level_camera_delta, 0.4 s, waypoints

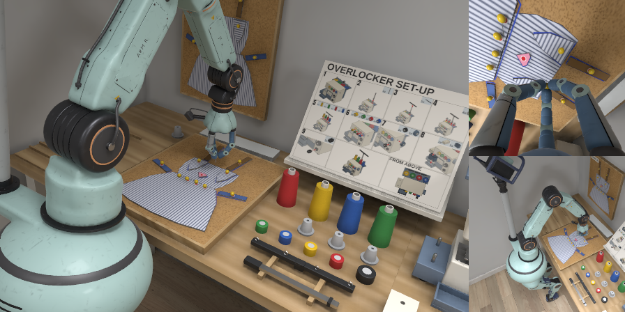R 4 610 1092, -2 100 5, 52 -3 85, 5, tips 0 -10 146, 10 6 146, -9 5 146. Base. Camera 668, 5 49 87, 100 -9 0

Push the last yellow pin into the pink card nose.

R462501455501500501495t500506497i493496496m508496495 B499500500
